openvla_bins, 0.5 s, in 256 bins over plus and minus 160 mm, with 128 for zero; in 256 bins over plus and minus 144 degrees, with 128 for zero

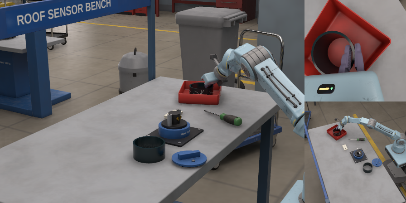R 253 -72 2227, -41 49 77, 80 -21 56, 10. Camera 681, -1 -95 -31

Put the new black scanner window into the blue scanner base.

130 123 128 128 128 128 54
